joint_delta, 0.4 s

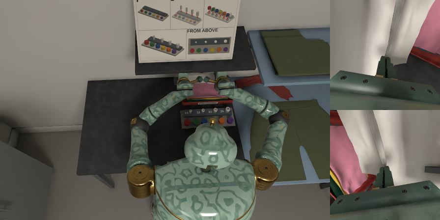R joints 94 38 -71 106 58 -92 3, 703 -170 183, 85 0 -53, 53 0 85, 2. L joints 82 7 -54 92 45 -109 -1, 706 25 183, 85 -2 -53, -53 -1 -85, 3. Torso joints 174. Base. Camera -41 161 1197, 46 -3 -89, -6 -100 0

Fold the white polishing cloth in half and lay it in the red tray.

R499542514446519575405498 L544413479354476555483503 B500500500
